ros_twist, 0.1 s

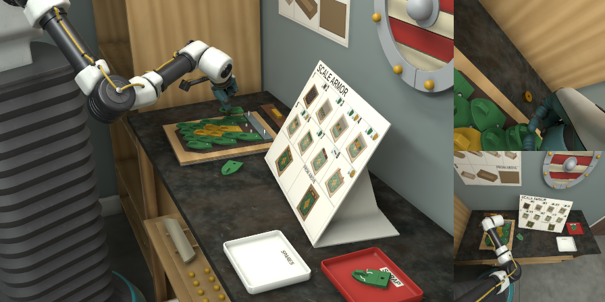R 468 -356 63, 32 -11 -94, 52 85 7, 0, tips 17 37 105, 19 55 107, 7 44 66, -10 42 59, -22 41 54. Base. Camera -675 -1574 748, 61 66 -44, 72 -69 -4

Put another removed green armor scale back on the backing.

twist: {linear: {x: -0.011, y: -0.067, z: -0.074}, angular: {x: 0.09, y: 0.03, z: 0.10}}
gripper: {position: 0.000}
thumb: {thumb_x: 0.000, thumb_y: 0.000, thumb_z: 0.000}
index: {index_x: 0.000, index_y: 0.000, index_z: 0.000}
middle: {middle_x: 0.000, middle_y: 0.000, middle_z: 0.000}
ring: {ring_x: 0.000, ring_y: 0.000, ring_z: 0.000}
little: {little_x: 0.000, little_y: 0.000, little_z: 0.000}
cmd_vel: {linear: {x: 0.000, y: 0.000}, angular: {z: 0.00}}
